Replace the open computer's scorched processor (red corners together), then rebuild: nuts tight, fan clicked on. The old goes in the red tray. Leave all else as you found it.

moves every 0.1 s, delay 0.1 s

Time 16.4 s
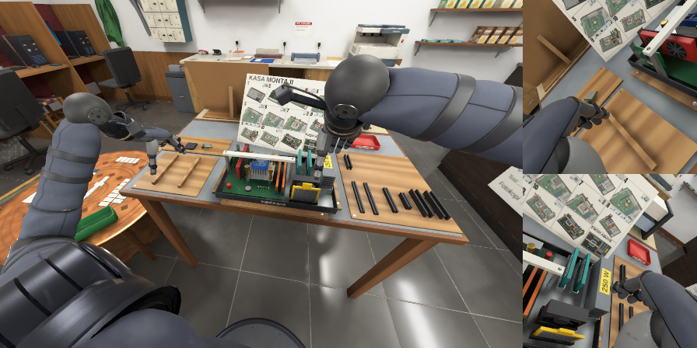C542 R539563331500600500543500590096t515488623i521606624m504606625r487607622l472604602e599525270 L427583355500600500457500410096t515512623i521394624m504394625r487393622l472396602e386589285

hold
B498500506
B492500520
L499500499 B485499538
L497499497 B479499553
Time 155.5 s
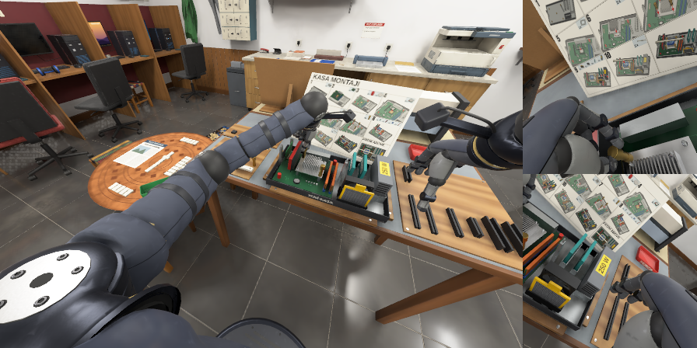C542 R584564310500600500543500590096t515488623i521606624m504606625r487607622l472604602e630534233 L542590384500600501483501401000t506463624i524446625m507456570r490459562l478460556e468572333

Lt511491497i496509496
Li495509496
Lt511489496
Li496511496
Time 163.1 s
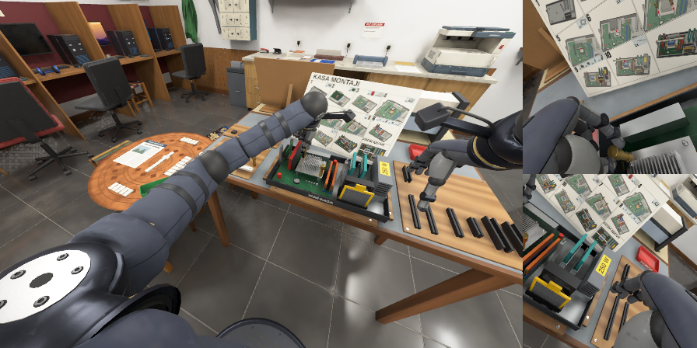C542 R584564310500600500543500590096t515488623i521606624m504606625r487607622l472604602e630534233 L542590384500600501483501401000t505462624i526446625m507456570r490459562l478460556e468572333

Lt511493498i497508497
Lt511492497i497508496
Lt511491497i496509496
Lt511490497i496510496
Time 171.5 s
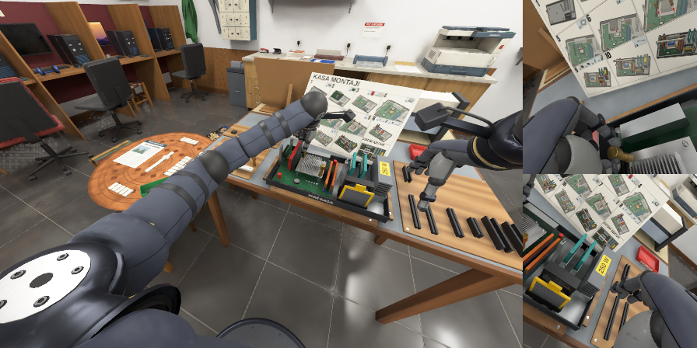C542 R584564310500600500543500590096t515488623i521606624m504606625r487607622l472604602e630534233 L542590385500600501483501401001t510466624i520443626m507456570r490459562l478460556e468572333

Li500512496
Lt502502499i499497500
Lt501505499i499495500
Lt500504500i501495500
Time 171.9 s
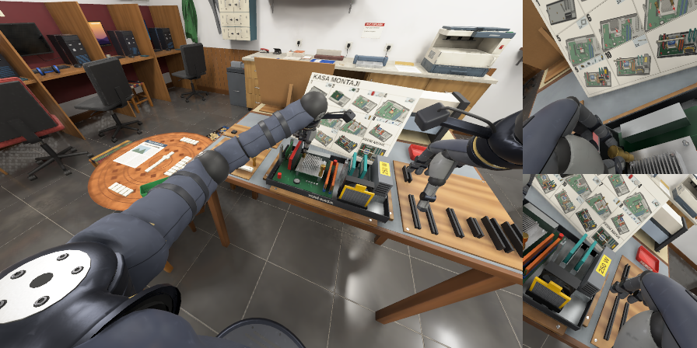C542 R584564310500600500543500590096t515488623i521606624m504606625r487607622l472604602e630534233 L542590385500600501483501401004t516467624i516441626m507456570r490459562l478460556e468572333

Lt494502500i505498500
Lt489498500i510502500
Lt487494500i511505500
Lt492493500i508507500
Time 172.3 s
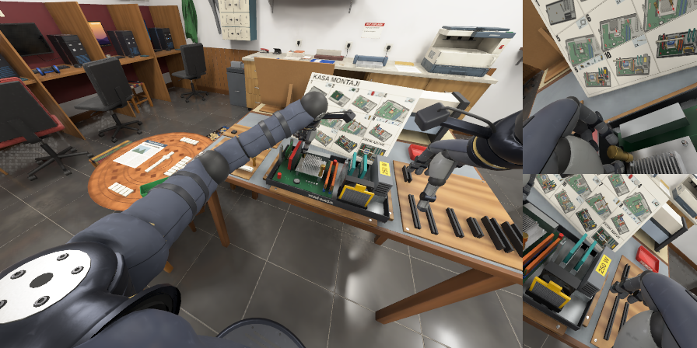C542 R584564310500600500543500590096t515488623i521606624m504606625r487607622l472604602e630534233 L542590384500600501483501401009t511471624i521437626m507456570r490459562l478460556e468572333

Lt499491500i501508499
Lt507489499i496511497
Lt510488498i494512496
Lt511493499i495508497
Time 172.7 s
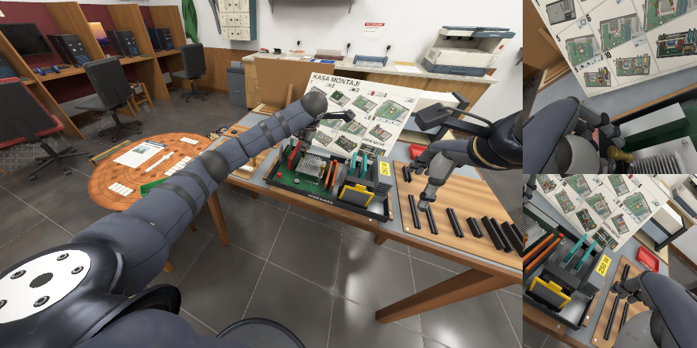C542 R584564310500600500543500590096t515488623i521606624m504606625r487607622l472604602e630534233 L542590384500600501483501401000t504462624i527446625m507456570r490459562l478460556e468572333

hold
Lt511493498
Lt511492497i496508496
Lt511491497i496509496
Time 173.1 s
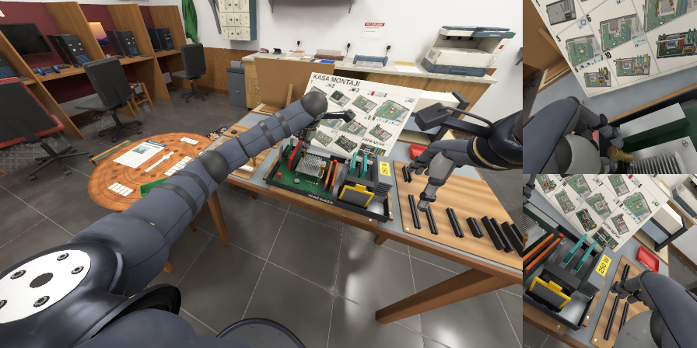C542 R584564310500600500543500590096t515488623i521606624m504606625r487607622l472604602e630534233 L542590385500600501483501401000t506464625i524445625m507456570r490459562l478460556e468572333

Lt511490497i495509496
Lt510488496
Lt510487496
hold
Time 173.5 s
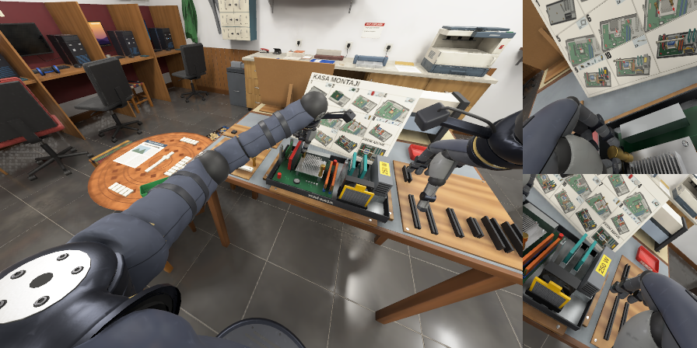C542 R584564310500600500543500590096t515488623i521606624m504606625r487607622l472604602e630534233 L542590385500600501483501401002t512466625i518442626m507456570r490459562l478460556e468572333

Lt503501500i498499500
Lt502504499i498496500
Lt501504499i498495499
Lt497503499i503497499
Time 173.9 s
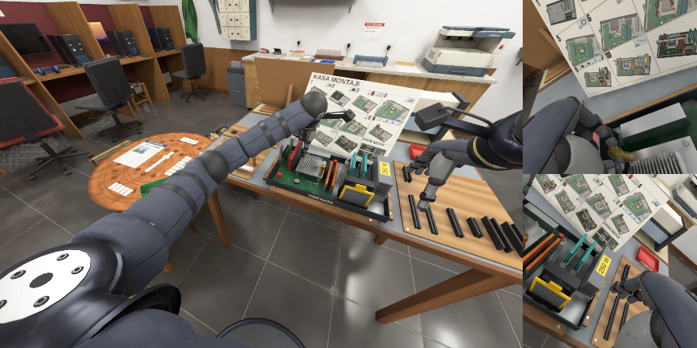C542 R584564310500600500543500590096t515488623i521606624m504606625r487607622l472604602e630534233 L542590385500600501483501401005t515468625i516440626m507456570r490459562l478460556e468572333

Lt491500500i508500500
Lt488496500i512504500
Lt489494500i510506500
Lt496492500i504507500
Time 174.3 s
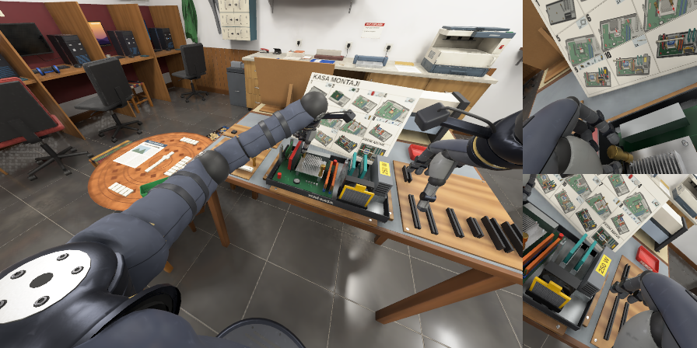C542 R584564310500600500543500590096t515488623i521606624m504606625r487607622l472604602e630534233 L542590384500600501483501401008t508470624i523438625m507456570r490459562l478460556e468572333

Lt504490499i497510498
Lt510488499i494512497
Lt511492499
hold
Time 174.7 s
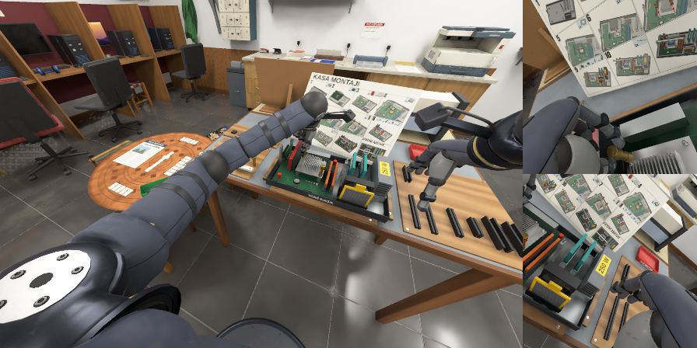C542 R584564310500600500543500590096t515488623i521606624m504606625r487607622l472604602e630534233 L542590384500600501483501401000t505462624i526446625m507456570r490459562l478460556e468572333

Lt510493499i496508497
Lt510492497i495508496
Lt511491497
Lt511490496i495509495
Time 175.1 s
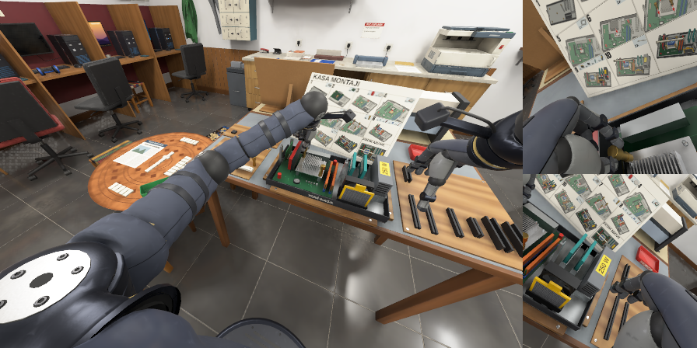C542 R584564310500600500543500590096t515488623i521606624m504606625r487607622l472604602e630534233 L542590385500600501483501401000t507464625i524445626m507456570r490459562l478460556e468572333

Lt511489496
Lt510488496i497511496
Lt509487496
Lt504487496
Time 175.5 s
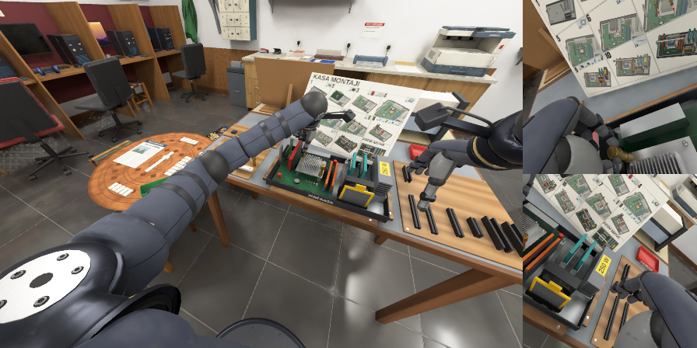C542 R584564310500600500543500590096t515488623i521606624m504606625r487607622l472604602e630534233 L542590385500600501483501401002t512467624i518442625m507456570r490459562l478460556e468572333

Lt502493497i500507497
Lt501501499i499499499
Lt502505500i499495500
hold
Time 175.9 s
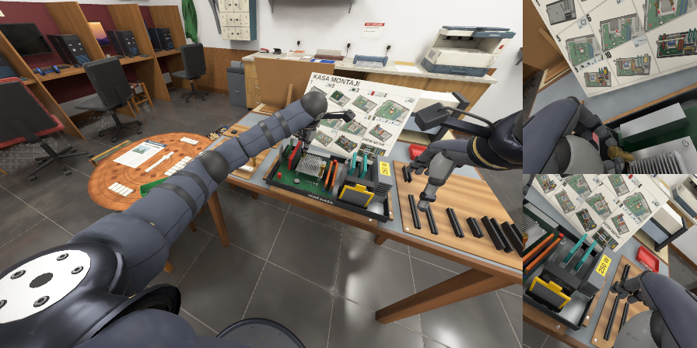C542 R584564310500600500543500590096t515488623i521606624m504606625r487607622l472604602e630534233 L542590385500600501483501401004t515468624i516441625m507456570r490459562l478460556e468572333

Lt500503500i500497500
hold
Li501499500
Li499500500
Lt499499500i499499500m500500502r500500502l500500501
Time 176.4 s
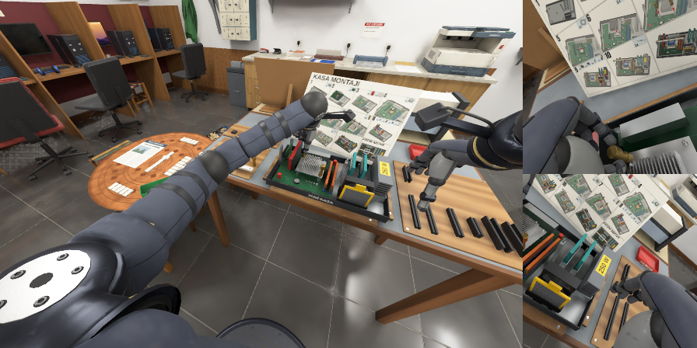C542 R584564310500600500543500590096t515488623i521606624m504606625r487607622l472604602e630534233 L542590385500600501483501401010t516472624i515437625m507456570r490459562l478460556e468572333

Lm500501503r500501503l501501503
Li500501500m499500504r500500503
Lt500496500i501505500r500500502
hold
Lt500496500i500505500l500500501
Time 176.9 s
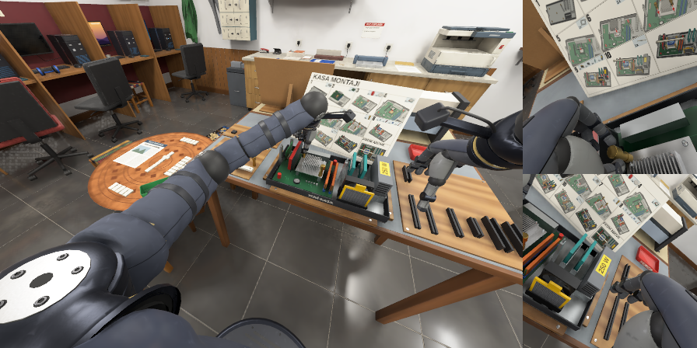C542 R584564310500600500543500590096t515488623i521606624m504606625r487607622l472604602e630534233 L542590385500600501483501401007t515469624i516439625m506457574r490460566l479461559e468572333

Lt500496500i500501500
Lt500498500i500504499
Lt501494498i501508497m500500497r500500498l500500498
Lt501490497i502512496r500500497
Li502511496l501500497
Lt501489497i502511497m500500497r500500497l501500497
Lm500500497r500500497
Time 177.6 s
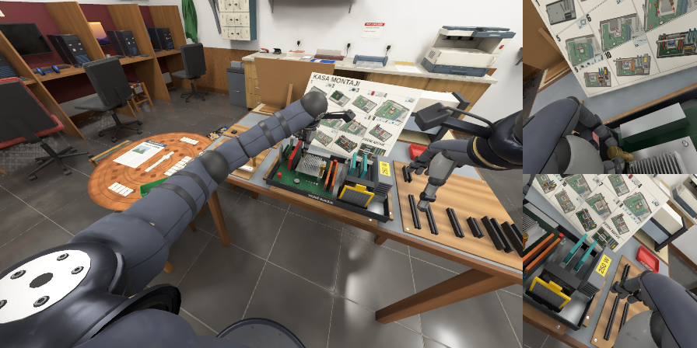C542 R584564310500600500543500590096t515488623i521606624m504606625r487607622l472604602e630534233 L542590385500600501483501401003t515467624i516441625m506456572r490460563l479461557e468572333

Ll500500498
Lm500500497r500500497l500500498
hold
Lm500500497r500500497l500499498
hold
Lm500500497r499499498l500499498
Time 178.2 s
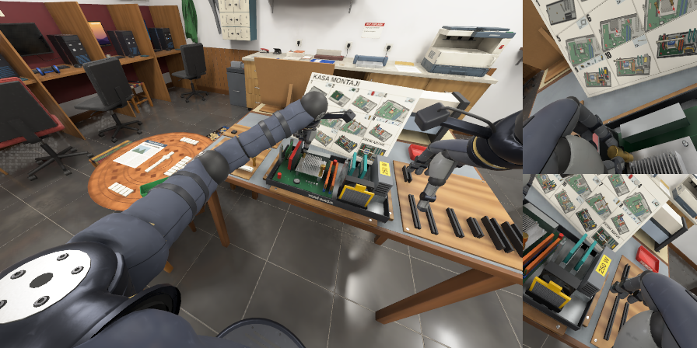C542 R584564310500600500543500590096t515488623i521606624m504606625r487607622l472604602e630534233 L542590385500600501483501401003t515467624i516441626m506456567r491460558l479460553e468572333

hold
Lm500500497l500499499
Lm500499498r500499499l500499499
hold
hold
Lr500498499
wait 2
Lt501491497i501509497m500500501r500501501l500500501
Lt500502500i500498500m500500502r500501502
Lt499505500i501495500m500500503r500501503l500501502
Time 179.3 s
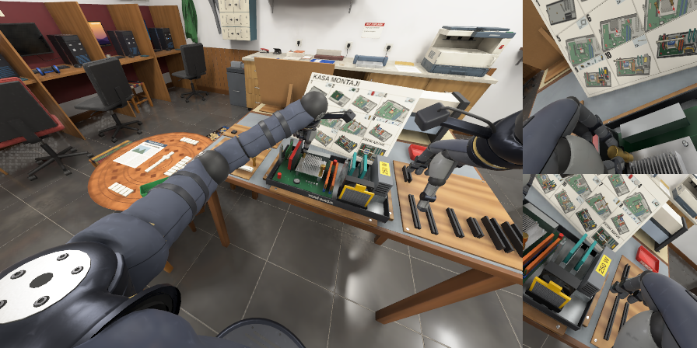C542 R584564310500600500543500590096t515488623i521606624m504606625r487607622l472604602e630534233 L542590385500600501483501401004t515467624i516441626m506455563r490457556l478458551e468572333

Lt496504500i505496500l501501502
Lt491500500i508500500m500500502r500501502l501501502
Lt488495500i510504500m500501502r500501502
Lt490494500i509506500l500500501
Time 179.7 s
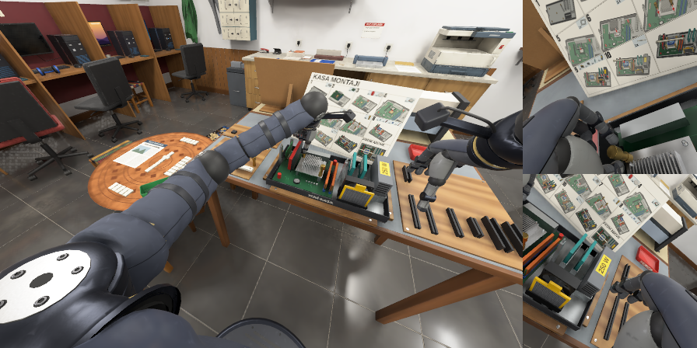C542 R584564310500600500543500590096t515488623i521606624m504606625r487607622l472604602e630534233 L542590384500600501483501401010t511471624i521437626m506455566r490458559l478459553e468572333

Lt497492500i503507499m500500502l500500501
Lt505490499i497510498r500500501l500500501
Lt510488498i493513496
Lt512493499i495509497r500500501
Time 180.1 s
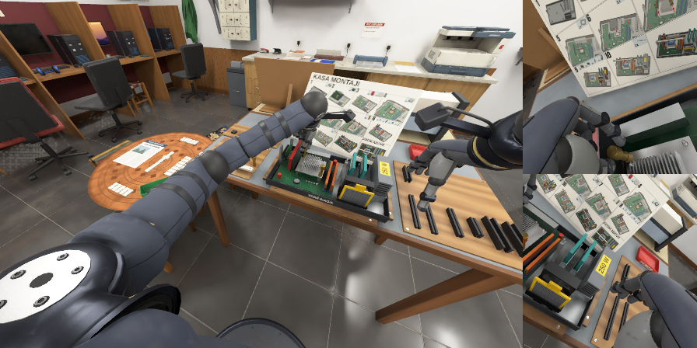C542 R584564310500600500543500590096t515488623i521606624m504606625r487607622l472604602e630534233 L542590384500600501483501401000t503463624i527446625m506455568r490459560l478460555e468572333

Ll501500501
Li496507497m500500501
Lt511492498i496508497
Lt511491497i495509496
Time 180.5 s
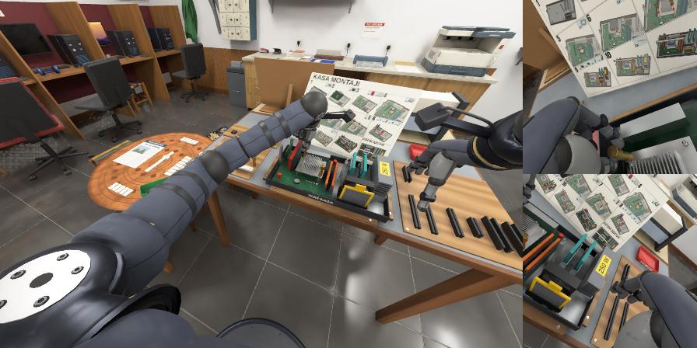C542 R584564310500600500543500590096t515488623i521606624m504606625r487607622l472604602e630534233 L542590385500600501483501401000t506463625i525446625m506455569r490459561l479460556e468572333

Lt511490496
Li496510496
Lt510488496r500500501
Li498512496
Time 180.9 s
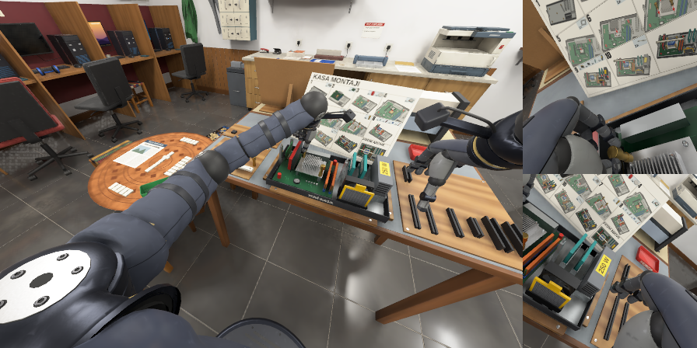C542 R584564310500600500543500590096t515488623i521606624m504606625r487607622l472604602e630534233 L542590385500600501483501401002t511466624i520443626m506455569r490459561l479460556e468572333

Lt504500500i497499500
Lt502503500i498496500
Lt501505499i499495499
Lt499503499i502497499
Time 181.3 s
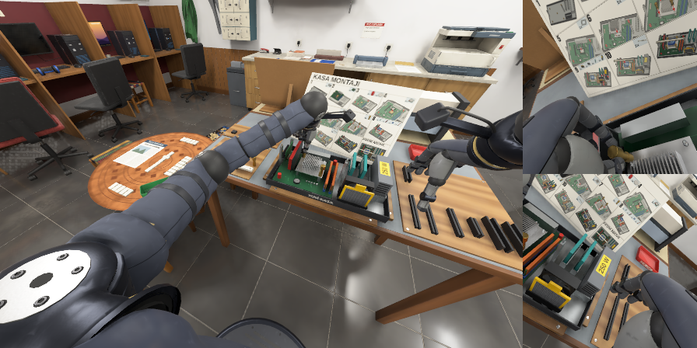C542 R584564310500600500543500590096t515488623i521606624m504606625r487607622l472604602e630534233 L542590385500600501483501401006t515468625i515440626m506455569r490459562l479460556e468572333

Lt493501500i507499500
Lt488497500i511503500
Lt488494500i511506500
Lt494492500i506507500
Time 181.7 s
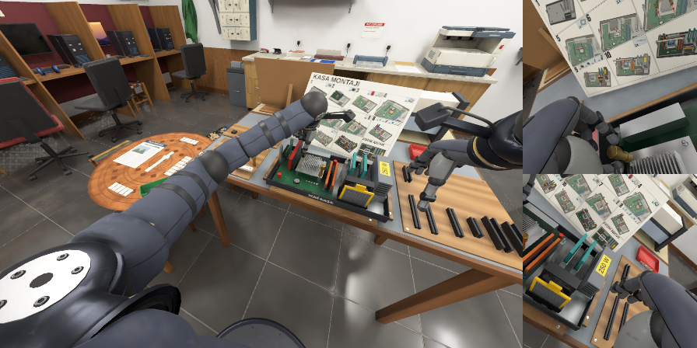C542 R584564310500600500543500590096t515488623i521606624m504606625r487607622l472604602e630534233 L542590384500600501483501401009t509471624i522438626m506455569r490459562l479460556e468572333

Lt502491500i499509499
Lt508488499i494512497
Lt510489498i494512496
Lt511493499i496508497
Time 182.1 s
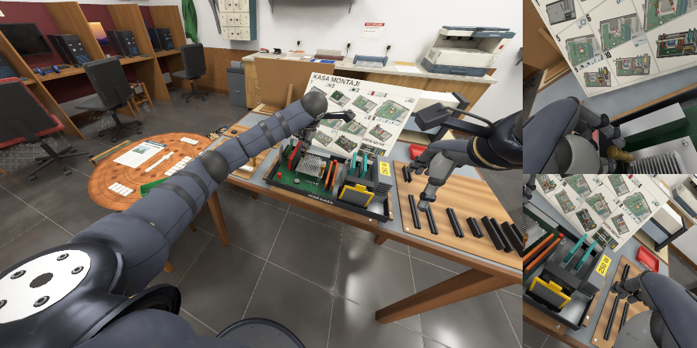C542 R584564310500600500543500590096t515488623i521606624m504606625r487607622l472604602e630534233 L542590385500600501483501401000t505462625i526446625m506455569r490459562l479460556e468572333

Li496507497
Lt511493498
Lt511492497i496508496
Lt511490496i496510495
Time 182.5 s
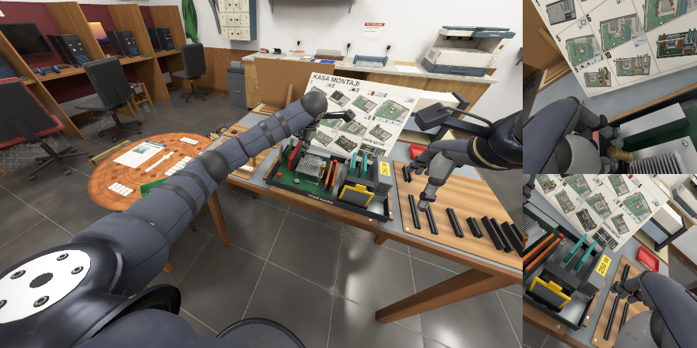C542 R584564310500600500543500590096t515488623i521606624m504606625r487607622l472604602e630534233 L542590385500600501483501401000t507464625i524445626m506455569r490459562l479460556e468572333

Li496510495
Lt510488496i496511496
hold
hold
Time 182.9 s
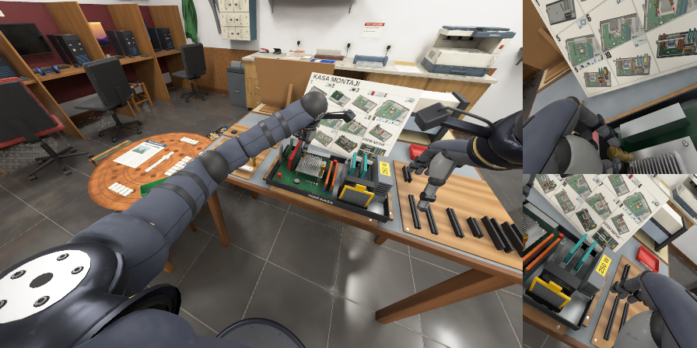C542 R584564310500600500543500590096t515488623i521606624m504606625r487607622l472604602e630534233 L542590385500600501483501401003t511466624i519442626m506455569r490459562l479460556e468572333

Lt503502500i499498500
Lt502505499i499495499
Lt500505499i500495499
Lt495502500i504498500
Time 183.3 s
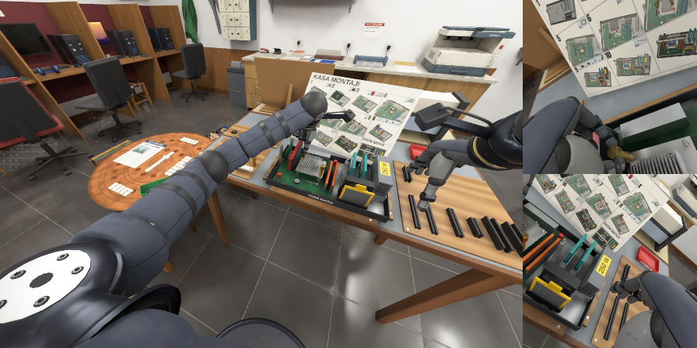C542 R584564310500600500543500590096t515488623i521606624m504606625r487607622l472604602e630534233 L542590385500600501483501401006t516469625i516440626m506455569r490459562l479460556e468572333

Lt489498500i509501500
Lt487494500i511505500
Lt491493500i509507500
Lt498492500i502508500
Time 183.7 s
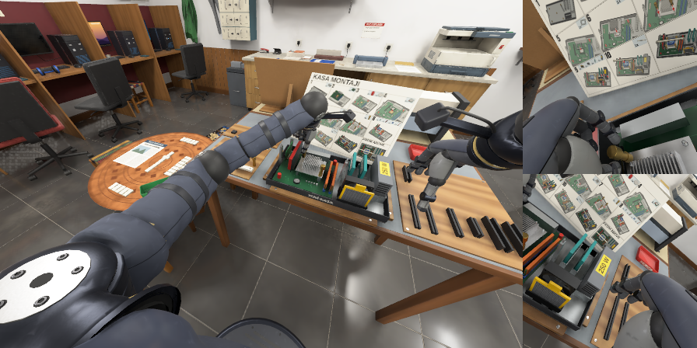C542 R584564310500600500543500590096t515488623i521606624m504606625r487607622l472604602e630534233 L542590384500600501483501401007t506469624i524439626m506455569r490459562l479460556e468572333

Lt506490499i496511498
Lt510488498i493513496
Lt511493499i495508497
hold
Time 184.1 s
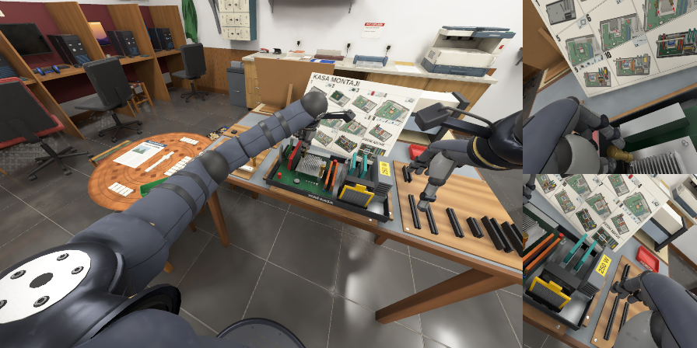C542 R584564310500600500543500590096t515488623i521606624m504606625r487607622l472604602e630534233 L542590384500600501483501401000t505462624i526447626m506455569r490459562l479460556e468572333

Lt511493498
Li496508496
Lt511491497
Lt511490496i496510495
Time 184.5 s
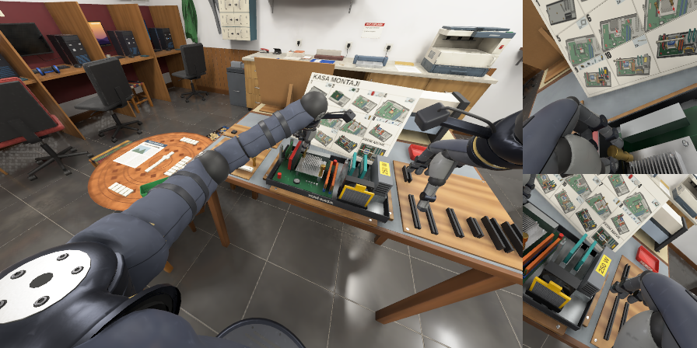C542 R584564310500600500543500590096t515488623i521606624m504606625r487607622l472604602e630534233 L542590385500600501483501401000t507464624i524445626m506455569r490459562l479460556e468572333

Li496511495
Lt510488496
Li498512496
Lt504501500i499499500
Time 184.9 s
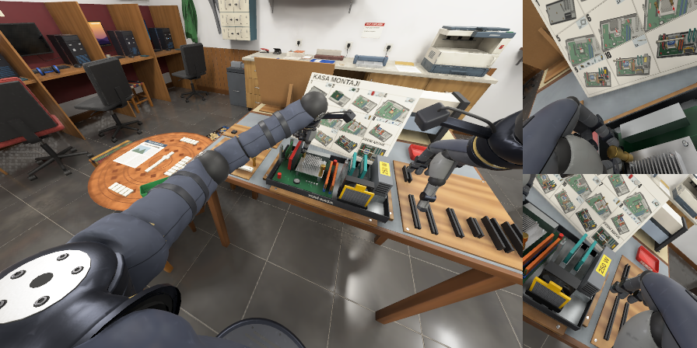C542 R584564310500600500543500590096t515488623i521606624m504606625r487607622l472604602e630534233 L542590385500600501483501401003t513467624i517442626m506455569r490459562l479460556e468572333

Lt502504500i499496500
Lt501505500i500495500
Lt497503500i502497500
Lt491500500i507500500
